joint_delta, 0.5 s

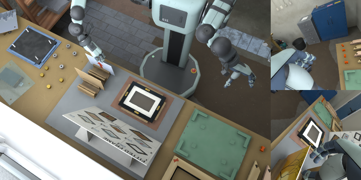R joints 157 57 16 107 29 -44 -106, 445 -290 179, 3 1 -100, 29 96 2, 26, tips 13 20 104, 20 59 105, 5 58 105, -8 34 56. L joints 168 4 8 98 77 -39 63, 438 384 385, 38 18 -90, 43 -90 0, 81, tips 13 10 103, 18 -89 104, 3 -89 105, -11 -90 102. Torso joints 680. Base. Camera 934 213 1265, -33 -21 -92, -41 91 -6

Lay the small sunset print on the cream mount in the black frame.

R345213407304332122055501t500500500i500500500m500500500r500500499 L502500501502500500501500 B500500500
